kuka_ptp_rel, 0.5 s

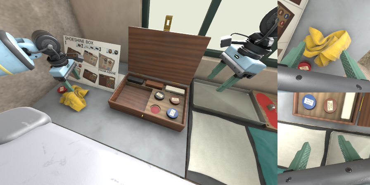R joints 120 33 -80 81 -76 96 -61, 562 -157 222, -9 22 -97, 93 36 -1, 61. L joints 113 82 -86 108 -91 89 -45, 432 470 125, 1 -1 -100, -94 -33 -1, 78. Torso joints 404. Base. Head 20 50. Camera 187 26 505, 60 22 -77, 34 -94 0

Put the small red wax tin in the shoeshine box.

L: PTP_REL {A1 -3.54, A2 3.74, A3 1.87, A4 -17.23, A5 -0.19, A6 -2.06, A7 -8.67}
